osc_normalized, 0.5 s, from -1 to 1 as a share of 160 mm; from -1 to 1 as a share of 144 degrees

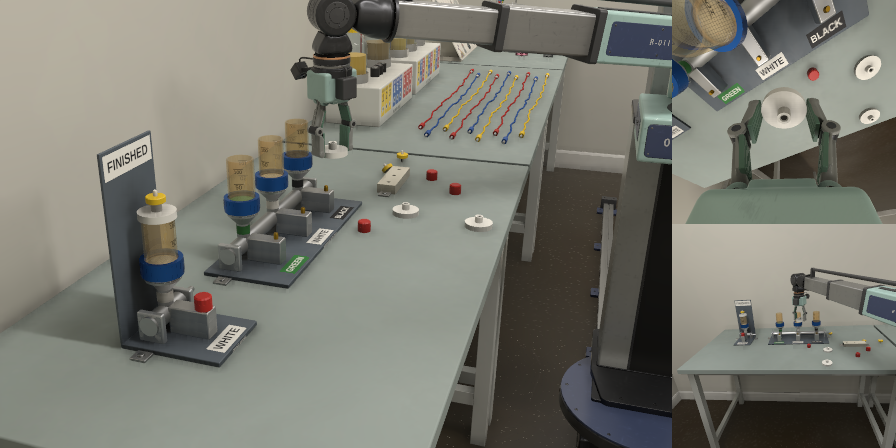R 490 -652 176, 0 0 -100, -87 50 0, 52. Base. Camera 1717 -230 560, -88 -30 -38, -32 95 0

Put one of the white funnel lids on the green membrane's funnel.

[0.551, -0.428, 0.242, 0.000, 0.000, 0.000, 0.01, 0.000, 0.000, 0.000]
